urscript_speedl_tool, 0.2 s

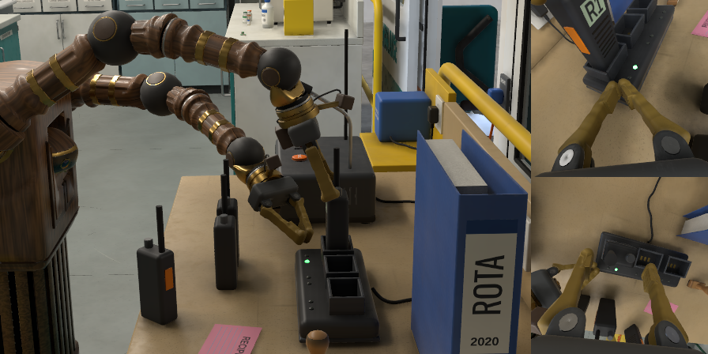R 94 461 1392, 37 93 0, 0 0 -100, 78. L 54 575 1445, 49 51 -71, -82 -1 -57, 0. Camera 640, -1 31 95, 100 2 0

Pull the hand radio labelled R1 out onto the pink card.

speedl(in_tool([0.008, 0.001, 0.082, 0.00, 0.00, 0.00]), a=5) # right
rq_move(57) # right
speedl(in_tool([-0.035, -0.002, 0.025, 0.00, 0.00, 0.00]), a=5) # left
rq_move(255) # left
